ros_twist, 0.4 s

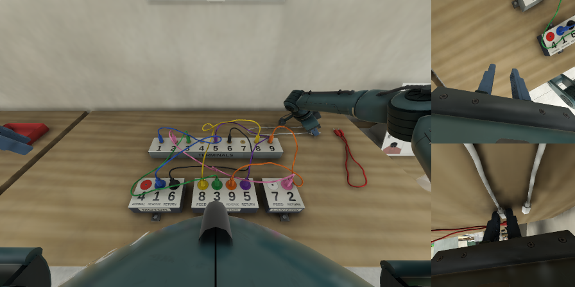R 591 -436 16, 1 -70 -72, 100 1 1, 14. L 325 420 209, 25 -22 -94, -67 -74 0, 30. Base. Head 0 46. Camera 110 0 432, 70 0 -72, 0 -100 0

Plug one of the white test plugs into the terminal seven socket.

right_twist: {linear: {x: -0.003, y: 0.044, z: 0.093}, angular: {x: 0.11, y: 0.11, z: 0.03}}
right_gripper: {position: 0.000}
left_twist: {linear: {x: 0.000, y: 0.000, z: 0.000}, angular: {x: 0.00, y: 0.00, z: 0.00}}
left_gripper: {position: 0.030}
cmd_vel: {linear: {x: 0.000, y: 0.000}, angular: {z: 0.000}}
head: {pan: 0.00, tilt: 0.00}
